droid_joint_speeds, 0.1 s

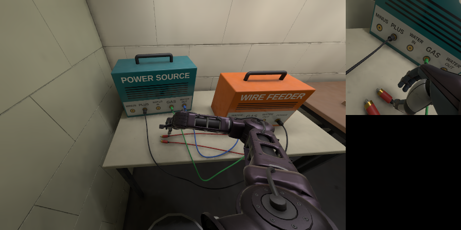R joints 56 55 -70 114 36 -69 80, 513 -181 858, 4 19 -98, 97 -25 -1, 23, tips 12 22 104, 20 57 105, 5 57 105, -8 34 56, -17 33 50. Torso joints 635. Base. Head -24 43. Camera 127 -36 1362, 67 -30 -68, -41 -91 0

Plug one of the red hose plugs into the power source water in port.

[-0.19, -0.17, -0.05, -0.18, -0.27, 0.08, 0.14, 0.72, 0.000, 0.000, 0.000, 0.000, 0.000, 0.000, 0.000, 0.000, 0.000, 0.000, 0.000, 0.000, 0.000, 0.000, 0.000, 0.001, 0.000, 0.000, 0.00, 0.00, 0.00]
